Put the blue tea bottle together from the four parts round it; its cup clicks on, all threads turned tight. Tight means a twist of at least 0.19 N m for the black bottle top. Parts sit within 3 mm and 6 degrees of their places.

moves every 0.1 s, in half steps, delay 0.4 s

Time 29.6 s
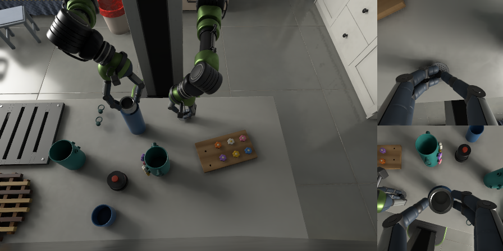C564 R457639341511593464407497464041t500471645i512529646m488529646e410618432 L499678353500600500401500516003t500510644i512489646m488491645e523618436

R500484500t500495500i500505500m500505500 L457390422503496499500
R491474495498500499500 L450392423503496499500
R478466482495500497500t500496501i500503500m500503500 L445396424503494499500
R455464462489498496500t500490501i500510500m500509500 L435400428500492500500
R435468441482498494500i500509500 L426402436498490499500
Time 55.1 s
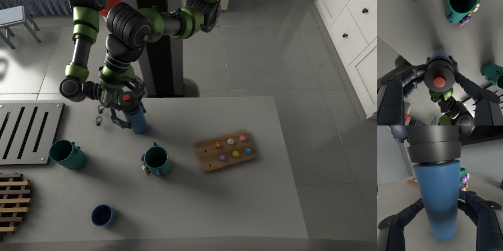C564 R458664341577517438437500422054t500465645i512536646m488536646e414617439 L458636340500600500427500432050t500534645i512467647m488467647e515617416

L499498502499630502500t500482495i500515497m500515497
L499498502501630503500t500484495i500514497m500514497
Rt500540485i500464487m500463486 L499498502501602503500t500492498i500507499m500507499
L499498502502558501500t500501500i500499500m500499500
Lt500502500i500498500m500498500
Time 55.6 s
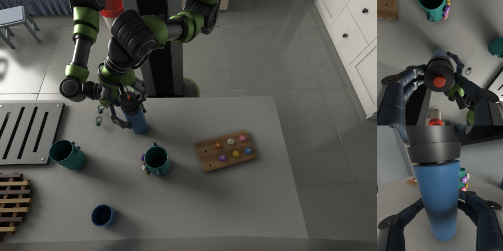C564 R458664341577517438437500422054t500465645i512536646m488536646e414617439 L458636340501600500402501481046t500531645i512468646m488468646e513616411

L501498503t500503500i500497500m500497500
L501498503500472500500t500503500i500497500m500497500
L502498501500428500500
L502500501500390500500
L502500501498372499500t500502500
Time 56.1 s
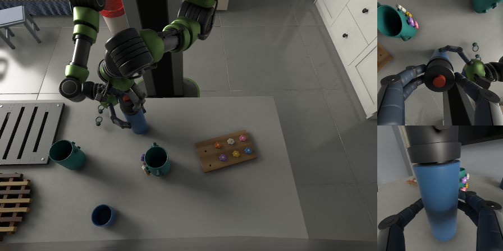C564 R458664341577517438437500422054t500465645i512535646m488536646e414617439 L457636340500600500411500545050t500533645i512467646m488466646e510614403

L502498501497370501500
L502498501497370501500t500500501i500501500m500501500
L502498501497398501500t500495500i500505500m500505500
L501498503497442501500t500495500
Lt500495500i500505500m500505500
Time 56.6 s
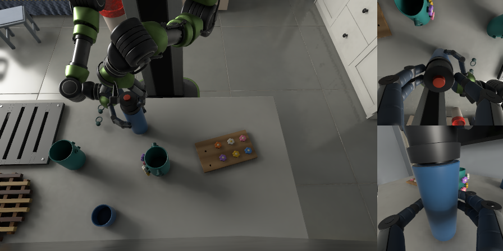C564 R458664341577517438437500422054t500465645i512535646m488536646e414617439 L458637340501600501400501491055t500536645i512464646m488464646e513616410

L499498502500498500500t500500501i500500501m500501500
L499500502500530500500t500493499i500504499m500505499
L501500503500574500500t500486497i500510498m500510498
L501500503500610500500t500482495i500514497m500514497
L499500502502626501500
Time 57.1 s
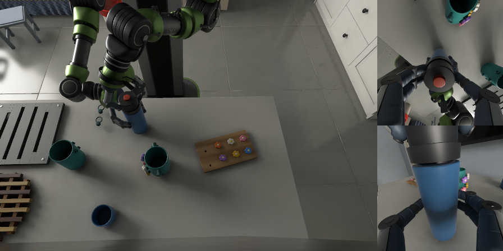C564 R458664341577517438437500422054t500465645i512535646m488536646e414617439 L458636340500600500427500432049t500533645i512468646m488467647e515617416

L499498502502630501500t500483495i500515497m500515497
L499498502501630503500
L499498502501604503500
L499498502501560503500
hold
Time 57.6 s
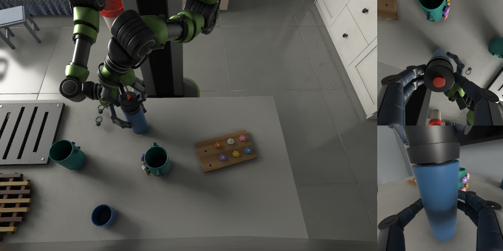C564 R458664341577517438437500422054t500464645i512535646m488536646e414617439 L458637340501600500402501481046t500531645i512468646m488467646e514616412

hold
hold
Lt500488497i500511498m500511498
L502498501500498500500t500497500i500503500m500503500
Lt500501500i500499500m500499500
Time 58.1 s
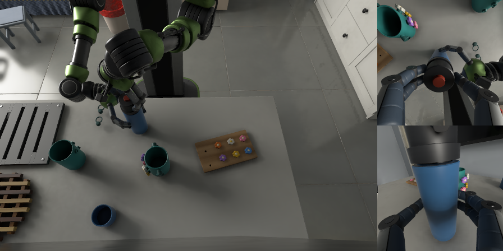C564 R458664341577517438437501422054t500464645i512535646m488536646e414617439 L457637340500600500411500546046t500531645i512468646m488467646e510614403

L501498503500490500500t500502500i500498500m500498500
L500498500500454500500t500503500i500496500m500497500
L502500501500412500500m500497500
L502500501498382499500t500502500i500498500
L503498502497372501500t500502500m500499500
L502498501497370501500t500502500
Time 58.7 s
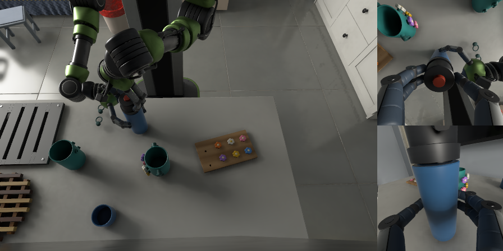C564 R458664341577517438437501422054t500464645i512535646m488536646e414617439 L457636340501600500410500544050t500533645i512466647m488466647e510614403

L502498501499376502500t500496500i500504500m500504500
L499498502499416502500i500505500m500510500
L499498502497458501500i500505500m500506500
Lt500499500i500505500m500499500
L501500503500506500500t500496499i500503499m500503499
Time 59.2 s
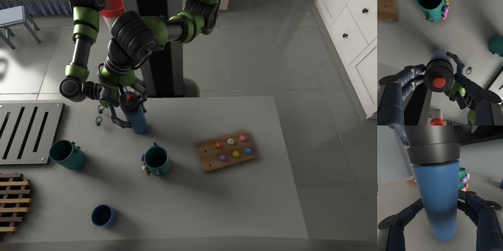C564 R458664341577517438437500422054t500464645i512535646m488536646e414617439 L458637340501600501407501463055t500536645i512464647m488463647e514617413

L501500503500546500500t500489498i500507499m500509499
L501500503500590500500t500483496i500512497m500515497
L499500502500620500500t500482495i500513497
L499498502500630500500i500514497m500515497
L499498502500632500500
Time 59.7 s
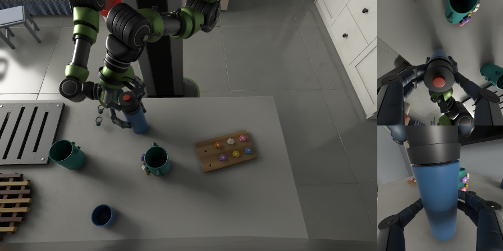C564 R458664341577517438437501422054t500464645i512535646m488536646e414617439 L458636340500600500426500432049t500533645i512467647m488466647e515617416

L499498502501624503500t500487497i500511498m500511498
L499498502501586503500t500496499i500504499m500504499
Lt500501500i500499500m500499500
Lt500502500i500498500m500498500
L501498503500492500500t500503500i500497500m500497500
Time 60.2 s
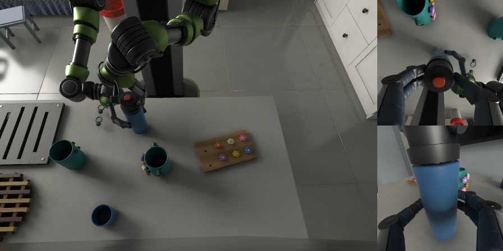C564 R458664341577517438437500422054t500464645i512535646m488535646e414617439 L458637340501600500400501509046t500531645i512468646m488467647e512615408

L502498501500454500500t500503500i500497500m500497500
L502500501500410500500i500498500
L502500501500380500500t500502500m500499500
L502498501500372500500
L502498501498370499500t500502501
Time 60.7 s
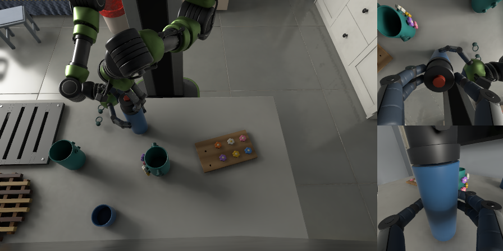C564 R458664341577517438437501422054t500464645i512535646m488535646e414617439 L457637340500600500410500544051t500534645i512466646m488465647e510614403

L502498501497378501500t500496501i500504500m500504500
L501498503497416501500i500505500m500510500
Lt500495500m500506500
Lt500495500i500505500m500499500
L499500502500506500500t500496499i500502500m500503499
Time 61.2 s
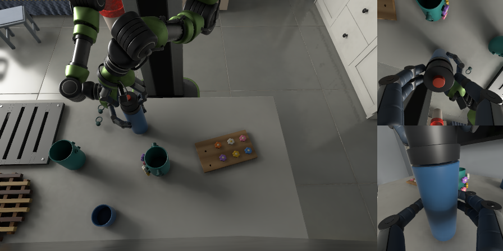C564 R458664341577517438437500422054t500464645i512535646m488535646e414617439 L458637340501600501407501463056t500536645i512464646m488463647e514617413

L499500502500546500500t500490498i500507499m500509499
L499500502500588500500t500484495i500513497m500515497
L499500502500618500500t500483495i500514497m500516497
L499500502499628502500t500482495i500515497
L499498502501632503500m500516497
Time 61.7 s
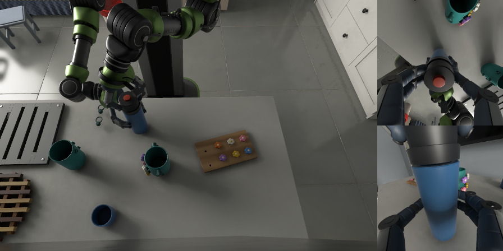C564 R458664341577517438437501422054t500464645i512535646m488535646e414617439 L458637340500600500426500433049t500532646i512467647m488466647e515617416

L501498503501624503500t500487497i500511498m500512498
L499498502502586501500t500496499i500504499m500504499
Lt500501500i500499500m500499500
Lt500502500i500498500m500498500
L501498503500494500500t500503500i500497500m500497500
